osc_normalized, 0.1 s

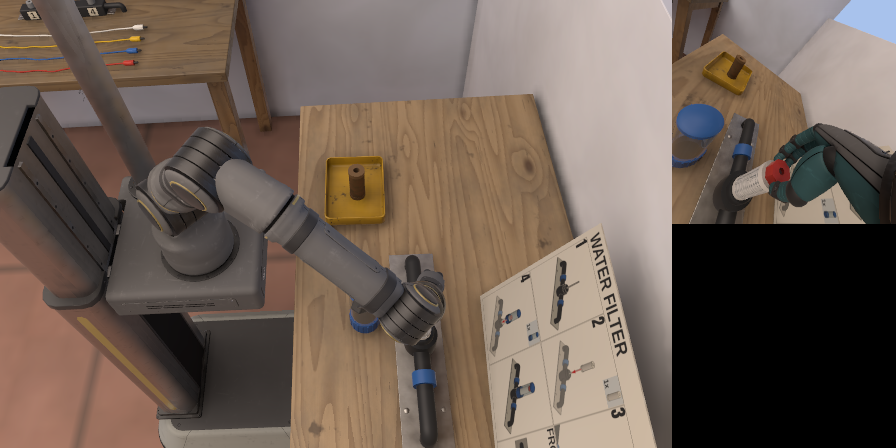R 462 -167 174, 0 0 -100, 49 87 0, 20, tips 6 22 103, 19 53 105, 4 55 105. Base. Camera 364 -583 1053, -4 55 -83, 100 -2 -6

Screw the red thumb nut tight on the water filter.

[0.000, 0.000, 0.000, 0.003, 0.001, 0.017, 0.84, -0.028, -0.038, 0.006, 0.003, 0.022, 0.006, 0.000, 0.019, 0.006, 0.000, 0.000, 0.000]
